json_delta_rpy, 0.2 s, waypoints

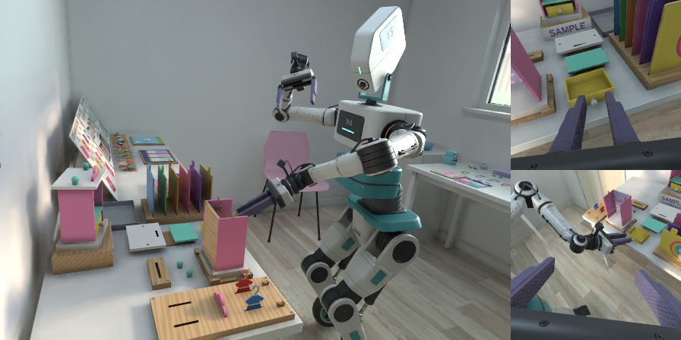R 346 -81 1178, 23 73 -64, 77 -54 -35, 128. L 574 184 836, 84 0 -54, 0 -100 0, 30. Base. Camera 784 1212 1305, -22 -93 -29, -98 20 9

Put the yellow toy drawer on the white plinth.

{"right": {"position": {"x": -0.2, "y": -0.8, "z": -0.3}, "rotation": {"roll": 0.1, "pitch": 0.0, "yaw": 0.0}}, "left": {"position": {"x": 13.1, "y": 0.4, "z": -11.3}, "rotation": {"roll": 0.3, "pitch": 3.8, "yaw": 12.2}}, "base": {"forward": -0.4, "left": 0.0, "turn_left": 0.0}}
